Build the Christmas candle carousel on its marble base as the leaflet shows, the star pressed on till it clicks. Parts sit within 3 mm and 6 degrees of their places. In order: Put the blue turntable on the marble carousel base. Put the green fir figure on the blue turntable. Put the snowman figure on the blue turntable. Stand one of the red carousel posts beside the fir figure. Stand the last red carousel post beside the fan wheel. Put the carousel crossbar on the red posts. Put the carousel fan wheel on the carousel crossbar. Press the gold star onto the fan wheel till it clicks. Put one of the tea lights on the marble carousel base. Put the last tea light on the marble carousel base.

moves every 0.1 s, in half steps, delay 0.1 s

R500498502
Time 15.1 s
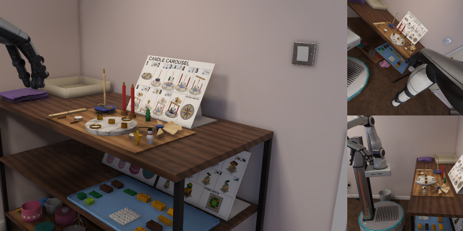C515 R397543464500600499552501585136t521485675i530648677m506649678r482650673l460647646e327466518

B500496500
B499486500
R501500502 B497472500
B496459500
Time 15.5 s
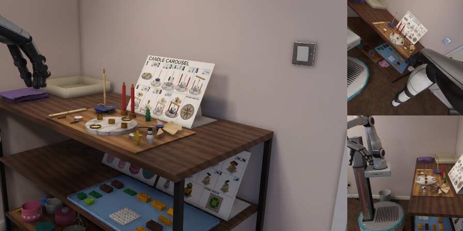C515 R400542462500600499552501585136t521485675i530648677m506649678r482650673l460647646e329466516

B495450500
B494444500
B494441500
B494441500
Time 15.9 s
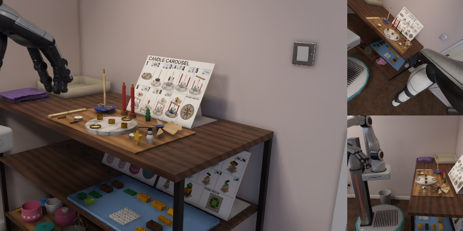C515 R418543448500600499552501585136t521485675i530648677m506649678r482650673l460647646e346466504

B495444500
B496453500
B496463500
B497476500
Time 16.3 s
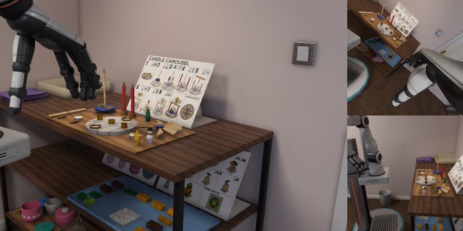C515 R437543434499600500552501585136t521485675i530648677m506649678r482650673l460647646e365466489

B499489500
hold
hold
hold
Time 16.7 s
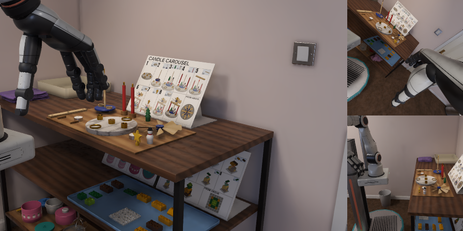C515 R440543432500600500552501585136t521484675i530648677m506649678r482650673l460647646e370466486

hold
hold
hold
hold
R500508502e500508500
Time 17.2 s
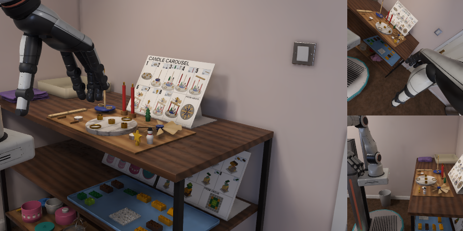C515 R440543432500600499552501585136t521484675i530648677m506649678r482650673l460647646e370466485

R500524502e500524500
R499540504e500538500
R499546504e500542500
R500548502e500542498
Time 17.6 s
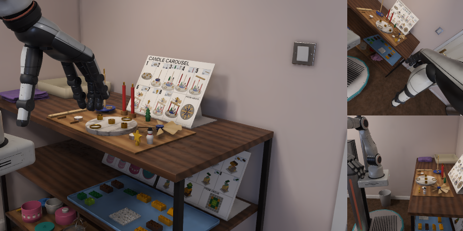C515 R440549432500600500552501585136t521484675i530648677m506649678r482650673l460647646e370470485

R500542502e500540500
R500532502e500540502
R499516504e500530502
hold
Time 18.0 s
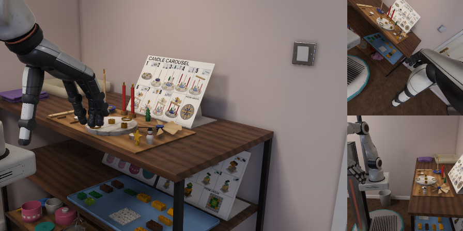C515 R440558432500600500552501585136t521484675i530648677m506649678r482650673l460647646e370479485

hold
R500498502
hold
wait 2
Ri501500500m501500500r500482502l500495503
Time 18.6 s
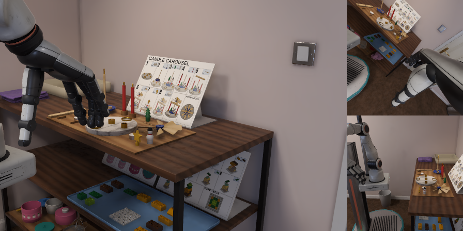C515 R440558432500600499552501585136t521484675i530648677m506649678r482650673l460647646e370481485

Ri503500500m502500500r500445491l503462510
Rm503500500r502414454l509421491
Ri503501500r504429429l510416450
Rr502468437l506450434
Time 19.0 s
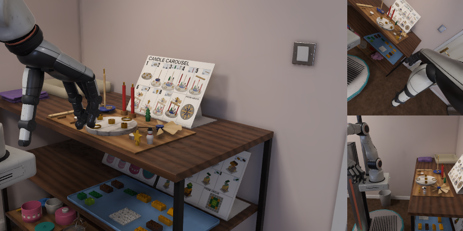C515 R440558432500600499552501585136t521485675i533648677m508649678r484573646l467584649e370481485

Rr501494470l501488450
Rr501499493l500501483
Rt500501500i500499500m500499500r501500494l501502493
R500500518t500506502i500493501m500493500l501501497
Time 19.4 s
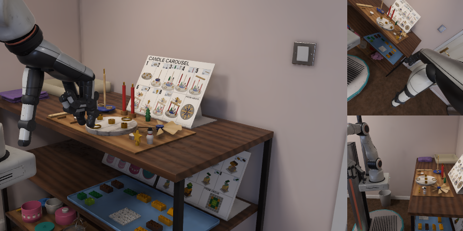C515 R440558432500600499552501585136t521484675i534648677m509649678r486556600l469554588e370481485

R503498542t500512501i500489500m500488500
R508498570t500515501i500493499m500488500
R514496591t500512500m500488500
R517496605t500510500i500494499m500488500
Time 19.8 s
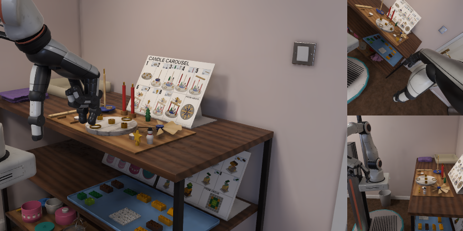C515 R442558442500600499552501585116t522499677i533635678m509637678r486557594l470556585e368479491

R518496609t500512500i500489500m500488500
R515498610502500500500t500512500i500488500m500488500
R513496610t500511500i500488500m500488500
R513496610t500510500i500489500m500488500
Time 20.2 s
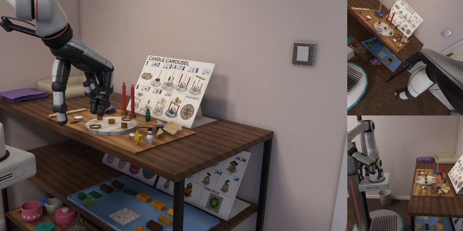C515 R445558466498600499552502585089t522512677i533623678m509621678r486557594l470556585e360476503

R511494611502500499500t500509500i500488500m500488500
R509494613t500509500i500488500m500488500
R507494612502500499500t500509500i500488500m500488500
R505496612t500509500i500488500m500488500
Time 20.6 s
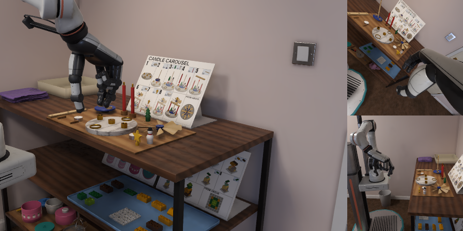C515 R447557490498600498552502585062t521523677i533608678m509606678r486557594l470556585e350476512

R505494612t500510500i500488500m500488500
R503494612t500510500i500488500m500495500
R501494611t500511500i500494500m500495500
R499494611t500502500i500499500m500499500
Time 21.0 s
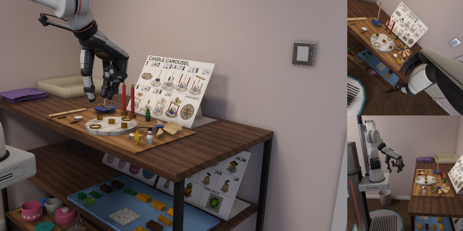C515 R448556514498600498552503585037t522535677i533593678m509594678r486557594l470556585e340477514

R497492610504500499500t500508498i500495499m500492498r500500498l500500498
R495494610t500503500i500498500m500498500r499500500l500499500
R495494610t500507498i500496499m500497499r500500499l500500499
R495494612t500498501i500501500m500502501r500500501l500500501
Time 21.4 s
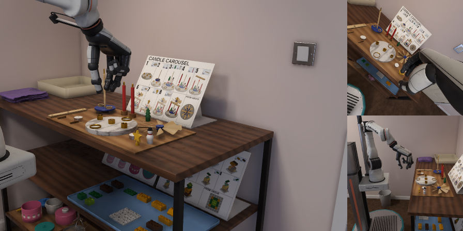C515 R447555538497600498552503585026t522542676i534590678m509589677r486557593l470555584e334478511

R493492609t500501500i500499500m501500500
R491492609t500508498i499496499m500496499r500500498l501500498
R489494608505500497500t500501500i500501500m500501500r499500500l501500500
R489494610
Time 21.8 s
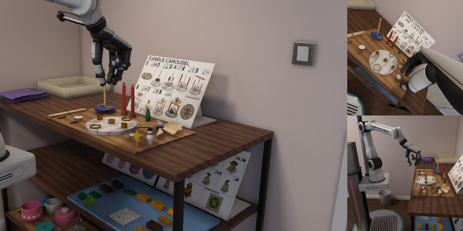C515 R445554562498600498552503585019t522547675i533587677m509587677r486557593l470555583e335478505

R489494610505500497500i501503501r500500501
R487492610l500500501
R484492611505500497500
R482492611
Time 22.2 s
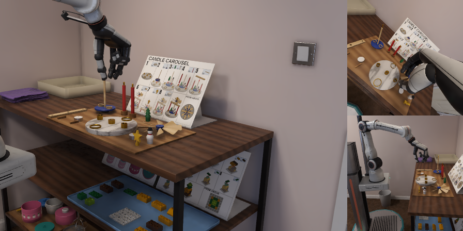C515 R442553586499600499552501585026t521543676i534590678m509590678r486557594l470555585e341477503

R481494608
R481494608
R479494608505500497500
R479494608
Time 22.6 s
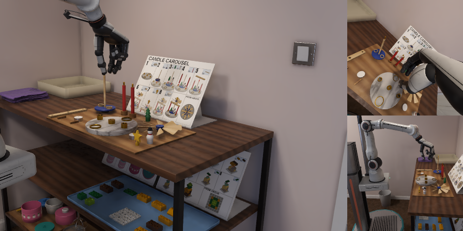C515 R437552610500600500552500585026t521543676i534590678m509590678r486557594l470555585e350476507

R477494606
R475494607504500499500
R473496609507500497500
R471496606
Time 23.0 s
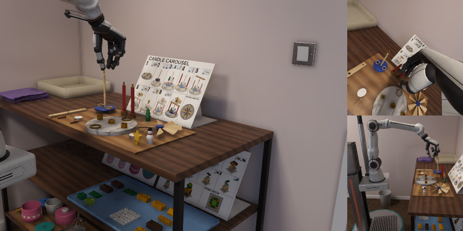C515 R432551633501600501552499585026t521543676i534590678m509590678r486557594l470555585e359476517

R467498605
R469502599
R468506593505500497500
R472512576
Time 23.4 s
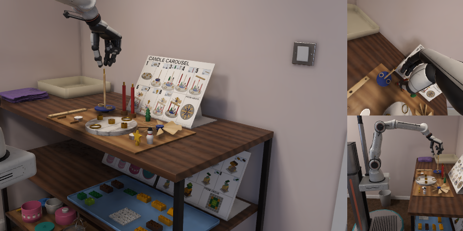C515 R425551656501600502552498585026t521543676i534590678m509590678r486557594l470555585e364479530

R480522553
R489536528504500499500
R498550510
R502552500
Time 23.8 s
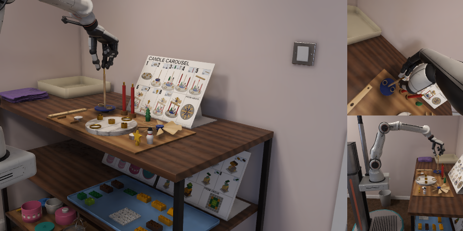C515 R420557666502600503552496585026t521543676i534590678m509590678r486557594l470555585e366482539

R504542499
R502522499
hold
hold
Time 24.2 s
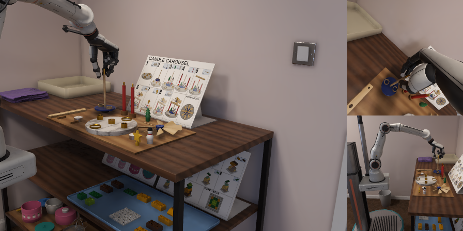C515 R421565667502600504552495585026t521543676i534590678m509590678r486557594l470555585e366482540

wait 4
R501498496
hold
hold
R499476496
R499456494
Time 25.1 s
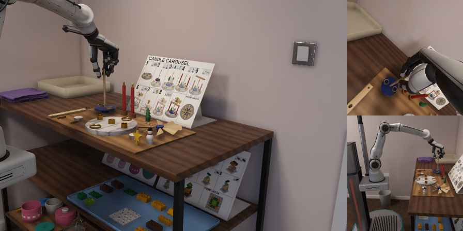C515 R421564666502600504552495585026t521543676i534590678m509590678r486557594l470555585e366482540

R499442494
R501446496
R505464495
R508490494
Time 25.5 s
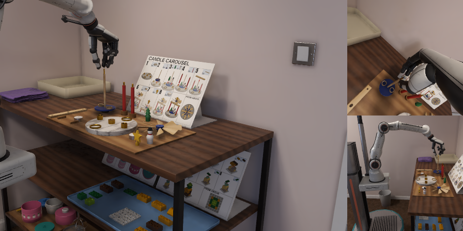C515 R421553666503600505552495585026t521543676i534590678m509590678r486557594l470555585e366481538

R505522495
R502544499
R502546500
R500532498
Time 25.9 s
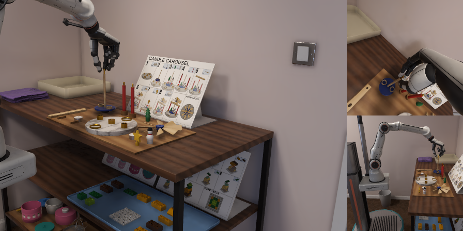C515 R422559666502600504552495585026t521543676i534590678m509590678r486557594l470555585e366482538

R500514498
hold
hold
hold
R501514496500498498500
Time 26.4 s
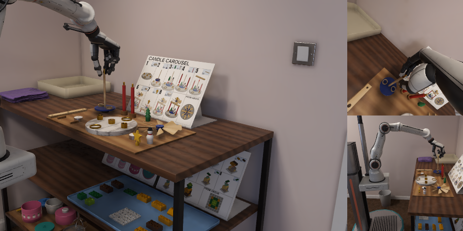C515 R422562666502600504552495585026t521543676i534590678m509590678r486557594l470555585e367482539

R501528496
R502532499
R500524498
R500512498
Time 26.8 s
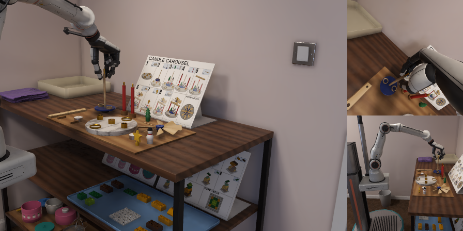C515 R423567666503600504551495586026t521543676i534590678m509590678r486557594l470555585e367482540

hold
hold
Rt500502500i500497500m500498500
Rt500504500i500495500m500496500
Ri500495500m500496500
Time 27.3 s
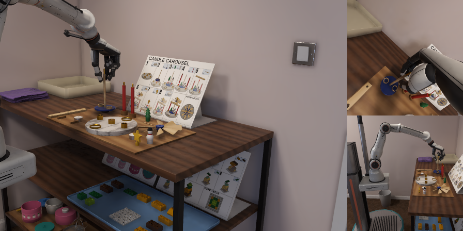C515 R423569666503600504552494586025t521544676i534590678m509590678r486557594l470555585e367482540

Rt500504500i500495500m500496500
Rt500503500i500495500m500496500
Rt500503500i500495500m500496500
Rt500503500i500494500m500496500
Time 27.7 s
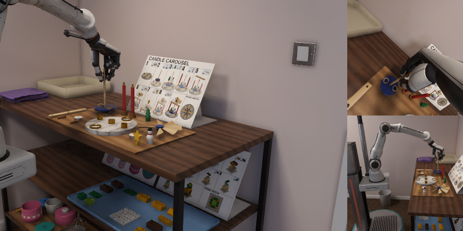C515 R423569666503600505552494586014t522548676i534583678m509585678r486557594l470555585e367482540

Rt500503500i500494500m500496500
Rt500504500i500494500m500496500
Rm500495500
Rt499504500m500495500
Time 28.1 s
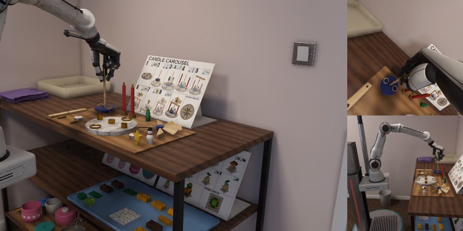C515 R423569666503600505552494586004t522552676i534576678m509580678r486557594l470555585e367482540

Rt499504500m500495500
Rt500501500i499498500m500500499
Rt500502499i499497499m500500499r500500498l501500498
Rr500500496l501500496
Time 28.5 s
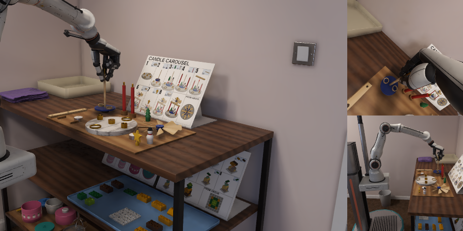C515 R423569666503600505552494586000t521555677i534574679m509576678r486557594l470555585e367482540

R499498496t500504499i499496499m500498500r500500496
Rr500500496l500501497
Rr500501497l500501497
Rr500501497
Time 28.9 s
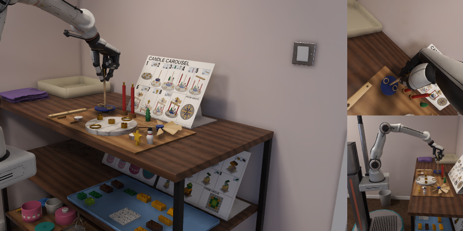C515 R422569666503600505552494586000t521554677i534573679m509576678r486557589l470556581e367482540

R500496498
R500482498
R501466494
R506464475
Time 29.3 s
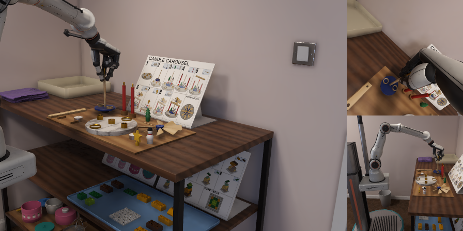C515 R423568666503600504552495586000t521554677i534572679m509576678r486558587l470557578e367482540

R509472451
R515476426500502500500
R522480405
R524484397500502500500
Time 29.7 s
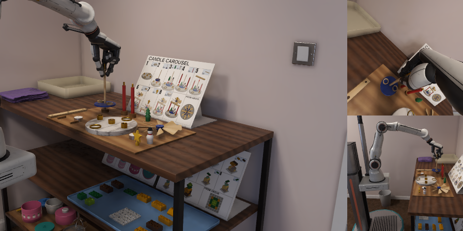C515 R425562656504600505552494585000t521554677i534572679m509576678r486558587l470557578e364479532

R525484393
R527484393498502501500
R529484394498504501500
R531490394498506501500
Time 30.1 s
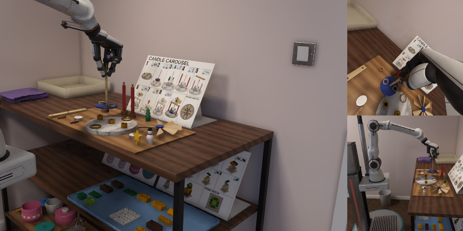C515 R431559634504600506553493584000t521554677i534572679m509576678r486558587l470557578e358476516

R532496397498506501500
R530504406496504501500
R524508421496504501500
R516508442
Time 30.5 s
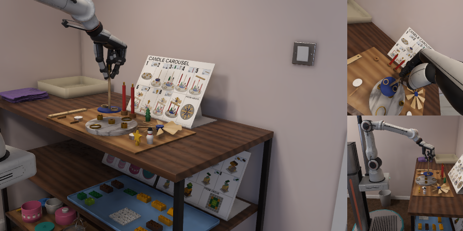C515 R437558612504600506556493582000t521554677i534572679m509576678r486558587l470557578e350476506

R510508459
R506504481
hold
hold
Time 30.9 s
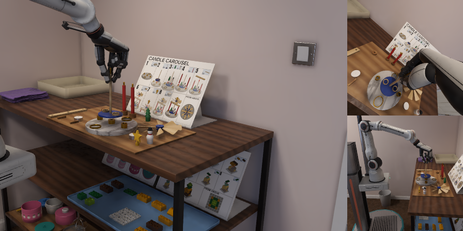C515 R440559603503600505557494582000t521554677i534572679m509576678r486558587l470557578e347476504

hold
R499498498
hold
R500502498500502500500
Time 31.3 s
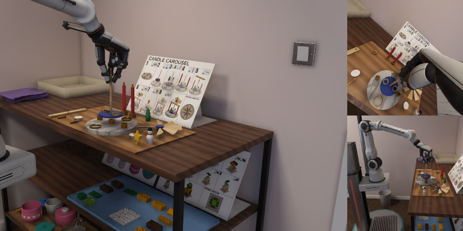C515 R440559603503600504557495582000t521554677i534572679m509576678r486558587l470557578e347476504

R502506499500504500500
R502508499
R502510499
R500510500
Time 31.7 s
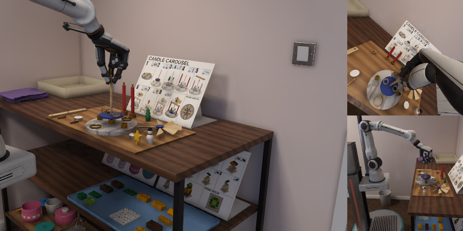C515 R440561603503600504559495581000t521554677i534572679m509576678r486558587l470557578e347476504

R500510500
R500512498
R500512498
R498510500
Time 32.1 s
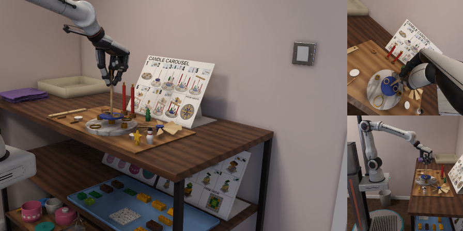C515 R441563603503600504559495581000t521556676i533571678m509576678r486558587l470557578e348476505

R498506500
hold
hold
R500496498
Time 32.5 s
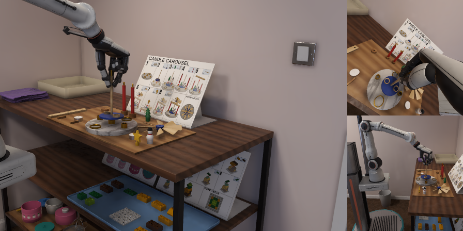C515 R441564603503600504559495581000t521556676i533571678m509576678r486558587l470557578e348476505

R500490498
hold
hold
hold
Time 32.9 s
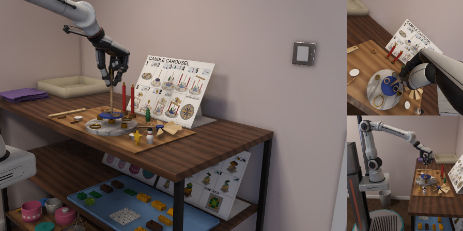C515 R441563603504600504559495581000t521555676i533571678m509576678r486558587l470557578e348476505

hold
hold
R500498500
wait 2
R498500500
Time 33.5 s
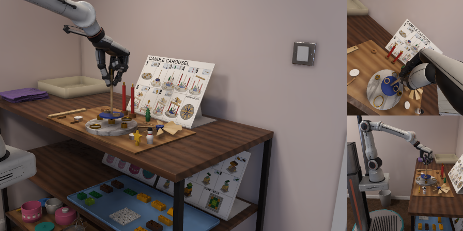C515 R441563603503600504559495581000t521555676i533571678m509576678r486558587l470557578e348476505

R497500503500494500500
R497502505500488500500
R499506504
R500508500
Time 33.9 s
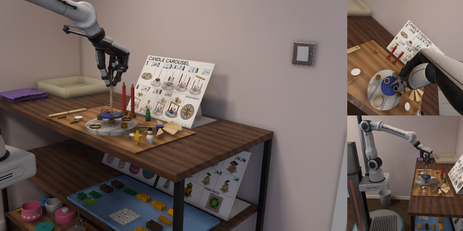C515 R440563604503600504555495583000t521555676i533571678m509576678r486558587l470557578e349476505

R500510500502500500500
R500510500
R500510498
R499510498
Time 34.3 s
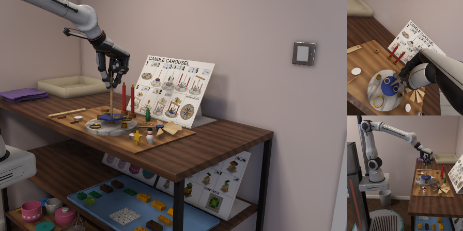C515 R440566604503600505554494584000t521555676i533571678m509576678r486558587l470557578e349476506

hold
hold
R500498500
hold
Ri500498499m500498499r499501499
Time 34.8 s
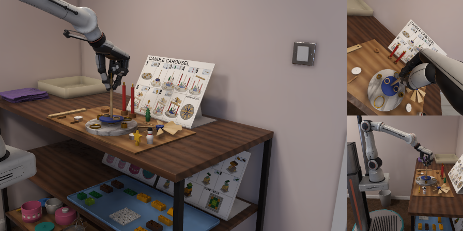C515 R440567604503600505554494584000t521555676i533571678m509576678r486558587l470557578e349476506

Rt500499500i500503500m500502500r499500501l500500501
Rt500492500i501510501m500509500r500500503l500500502
Rt500488500i500515500m500513500r500498505l501499506
Rt500489500i501514501m500513500r500498504
Ri500515500m500509500r500500503
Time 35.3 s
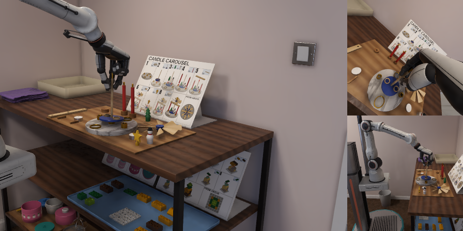C515 R440567604503600505554494584012t521549676i534580679m509584678r486557589l469556581e350476506

Ri499509499r500501502l500500501
Ri499502499m501500500r500501502
Rm500498500
Ri500497500
